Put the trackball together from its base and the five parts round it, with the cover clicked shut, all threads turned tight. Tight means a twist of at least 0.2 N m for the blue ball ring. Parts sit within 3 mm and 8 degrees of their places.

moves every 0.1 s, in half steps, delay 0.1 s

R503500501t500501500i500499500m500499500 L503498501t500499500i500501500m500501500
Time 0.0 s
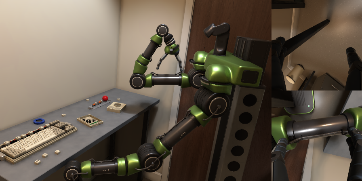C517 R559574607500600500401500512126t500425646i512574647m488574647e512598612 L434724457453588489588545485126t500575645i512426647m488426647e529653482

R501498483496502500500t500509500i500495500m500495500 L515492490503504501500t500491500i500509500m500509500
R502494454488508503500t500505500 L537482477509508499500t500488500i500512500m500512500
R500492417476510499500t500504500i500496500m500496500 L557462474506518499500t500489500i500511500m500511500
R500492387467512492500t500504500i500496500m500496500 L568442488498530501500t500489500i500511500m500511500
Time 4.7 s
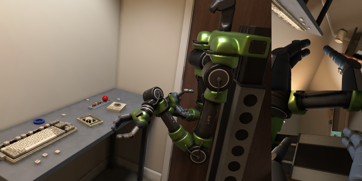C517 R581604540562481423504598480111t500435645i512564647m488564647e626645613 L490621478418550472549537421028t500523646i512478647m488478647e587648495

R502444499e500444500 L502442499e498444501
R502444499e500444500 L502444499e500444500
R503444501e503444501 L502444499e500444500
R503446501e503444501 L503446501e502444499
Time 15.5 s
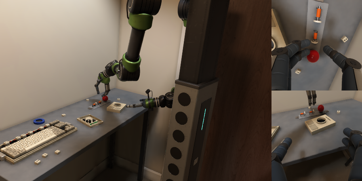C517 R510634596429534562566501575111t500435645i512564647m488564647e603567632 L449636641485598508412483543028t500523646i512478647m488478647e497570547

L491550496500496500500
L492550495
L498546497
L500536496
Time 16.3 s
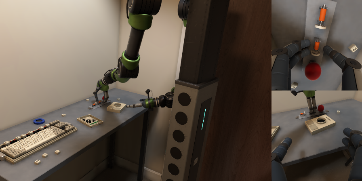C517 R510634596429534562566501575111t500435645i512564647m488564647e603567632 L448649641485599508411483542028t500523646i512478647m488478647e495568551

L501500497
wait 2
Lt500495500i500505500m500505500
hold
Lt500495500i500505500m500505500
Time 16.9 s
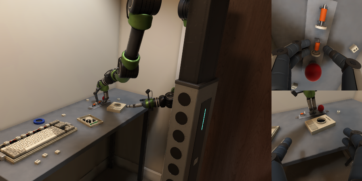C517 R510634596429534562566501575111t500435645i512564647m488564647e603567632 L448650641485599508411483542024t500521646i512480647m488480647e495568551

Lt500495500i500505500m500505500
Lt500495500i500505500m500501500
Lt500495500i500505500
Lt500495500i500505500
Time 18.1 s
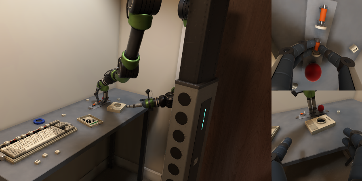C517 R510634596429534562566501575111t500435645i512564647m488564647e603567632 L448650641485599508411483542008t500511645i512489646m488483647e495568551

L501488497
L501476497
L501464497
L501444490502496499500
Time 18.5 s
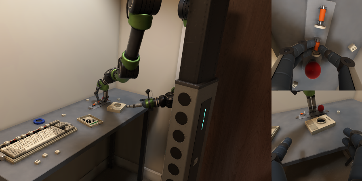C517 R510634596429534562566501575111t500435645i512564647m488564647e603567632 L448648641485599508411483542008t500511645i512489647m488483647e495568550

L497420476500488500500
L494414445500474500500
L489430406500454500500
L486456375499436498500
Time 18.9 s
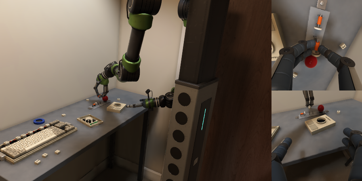C517 R510634596429534562566501575111t500435645i512564647m488564647e603567632 L447638638484598507408483536008t500511645i512489647m488483647e496571545

L481478356499426498500
L481490349499422498500
L480496347500420500500
L480498347500418500500
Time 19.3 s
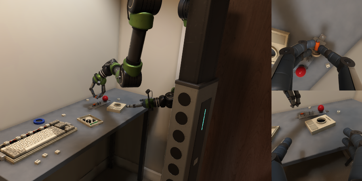C517 R510634596429534562566501575111t500435645i512564647m488564647e603567632 L444632613484599501401484495008t500511645i512489647m488483647e499575534

L480500347497418499500
L480502347497418499500
L479502346497420499500
L481518352499424498500
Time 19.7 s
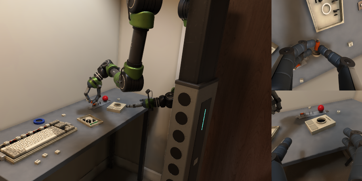C517 R510634596429534562566501575111t500435645i512564647m488564647e603567632 L441632589486599494414485452008t500511645i512489647m488483647e500577524

L482542365500430500500
L488566394498446501500
L493576432498464501500
L497564464t500492497i500508496
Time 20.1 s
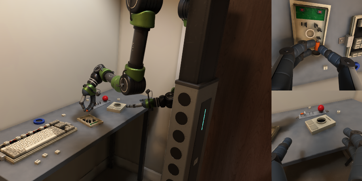C517 R510634596429534562566501575111t500435645i512564647m488564647e603567632 L438639568490599489437485424008t500511645i512489647m488483647e502578516

L499540484
hold
L501504497500498500500
hold
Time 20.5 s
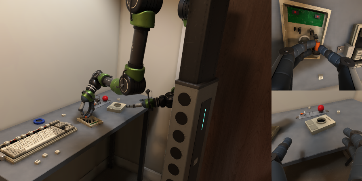C517 R510634596429534562566501575111t500435645i512564647m488564647e603567632 L437646565490599488441485421008t500511645i512490646m488483647e502578516

hold
L500502500499504498500
L499506503499506498500
L499508503
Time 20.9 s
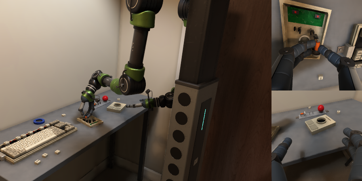C517 R510634596429534562566501575111t500435645i512564647m488564647e603567632 L437646565490599488440485421008t500511645i512490646m488483647e502578516

L501508502
L502508499
L502510499
L501510497
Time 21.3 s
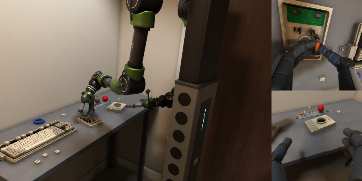C517 R510634596429534562566501575111t500435645i512564647m488564647e603567632 L437647566491599488439485422008t500511645i512490646m488483647e502578517

L501510497
L501510497
L502508499
hold
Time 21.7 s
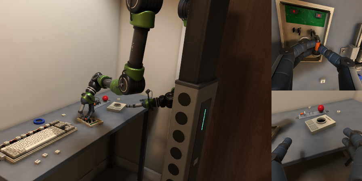C517 R510634596429534562566501575111t500435645i512564647m488564647e603567632 L437649566491599488439485422008t500511645i512490646m488483647e501578517

hold
hold
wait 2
L501500497t500496499i500503499m500504499
L501502497t500501500i500501500m500501500
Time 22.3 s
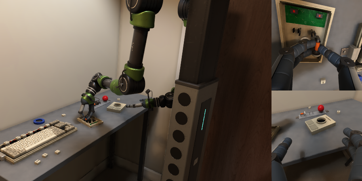C517 R510634596429534562566501575111t500435645i512564647m488564647e603567632 L437650566491599488439485422008t500511645i512490646m488483647e501578517

L501500497t500501500i500499500m500498500
L501498497t500503500i500497500m500497500
L501492497t500504500i500496500m500496500
L501482497t500511500i500490500m500492500
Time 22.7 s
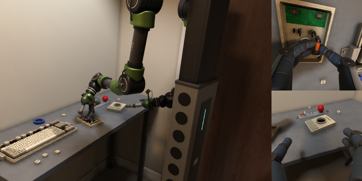C517 R510634596429534562566501575111t500435645i512564647m488564647e603567632 L437650566491599488439485422010t500512645i512489646m488481647e501578517

L502464499t500512500m500495500
L502446503500504500500t500508500i500493500m500499500
L502426522502516499500t500502500m500502500
L503414550503532498500
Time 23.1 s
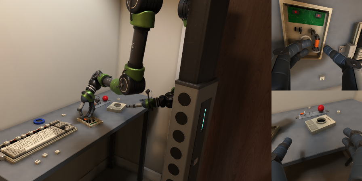C517 R510634596429534562566501575111t500435645i512564647m488564647e603567632 L437646566491599488439485422028t500523645i512481646m488475647e502578516

L504428589504556495500
L505452622506576494500
L506478642505590492500
L507490651505596490500
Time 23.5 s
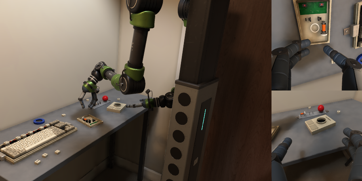C517 R510634596429534562566501575111t500435645i512564647m488564647e603567632 L438634578490599492420488441028t500523645i512479646m488477647e501578519

L509496655504598488500
L507498656504598488500
L506502654503598489500
L508508648501594490500
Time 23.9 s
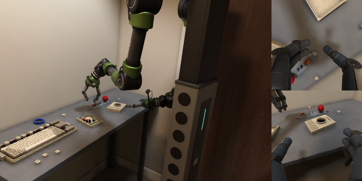C517 R510634596429534562566501575111t500435645i512564647m488564647e603567632 L439632603495600498401494491028t500523645i512478646m488478647e498576529

L505522622502578492500
L504532589501556494500
L502530548502532496500
hold
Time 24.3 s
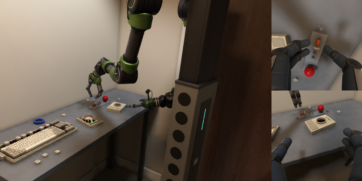C517 R510634596429534562566501575111t500435645i512564647m488564647e603567632 L440635625499600499407500536028t500523645i512478646m488478647e493572541

L502506503
hold
hold
L499520498
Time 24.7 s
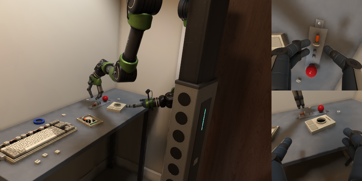C517 R510634596429534562566501575111t500435645i512564647m488564647e603567632 L440638628500600500409500542028t500523645i512478646m488478647e492571542

L500542500500502500500
L499556498
L499556498
L501546497
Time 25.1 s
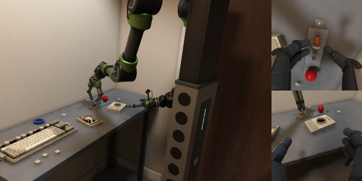C517 R510634596429534562566501575111t500435645i512564647m488564647e603567632 L440643628500600499410500543028t500523645i512478646m488478647e491571543

L501534497
L502520499
hold
hold
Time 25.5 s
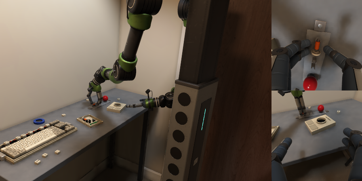C517 R510634596429534562566501575111t500435645i512564647m488564647e603567632 L440650628500600499410500543028t500523645i512478646m488478647e491570545

hold
L501498497
hold
Lt500495500i500505500m500506500
hold
Lt500495500
